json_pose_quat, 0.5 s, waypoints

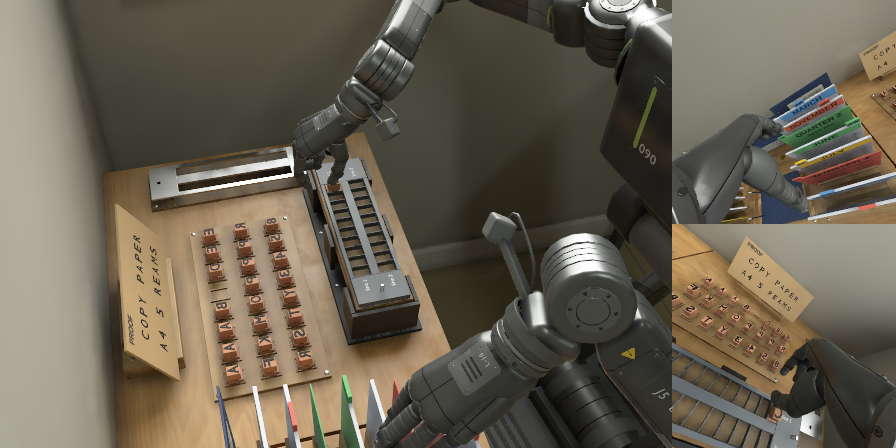R 471 -314 129, -1 0 -100, 99 -17 -1, 14, tips 15 26 124, 15 67 125, 7 43 72, -10 40 64, -21 39 59. L 550 229 325, 0 0 -100, -100 0 0, 96, tips 15 12 123, 21 -106 124, 4 -106 125, -13 -107 122, -28 -104 102. Base. Camera 777 508 1015, -25 -61 -75, -93 37 1
{"right": {"position": [0.471, -0.314, 0.129], "rotation": [0.003, -0.765, -0.644, 0.001], "gripper": 0.014, "thumb": [0.015, 0.026, 0.124], "index": [0.015, 0.067, 0.125], "middle": [0.007, 0.043, 0.072], "ring": [-0.010, 0.040, 0.064], "little": [-0.021, 0.039, 0.059]}, "left": {"position": [0.550, 0.229, 0.325], "rotation": [0.002, 0.707, -0.707, -0.001], "gripper": 0.096, "thumb": [0.015, 0.012, 0.123], "index": [0.021, -0.106, 0.124], "middle": [0.004, -0.106, 0.125], "ring": [-0.013, -0.107, 0.122], "little": [-0.028, -0.104, 0.102]}, "base": [0.000, 0.000, 0.000]}

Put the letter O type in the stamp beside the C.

{"right": {"position": [0.616, -0.205, 0.094], "rotation": [0.001, -0.758, -0.652, 0.000], "middle": [0.007, 0.043, 0.074], "ring": [-0.010, 0.040, 0.066]}, "left": {"position": [0.551, 0.230, 0.324]}}
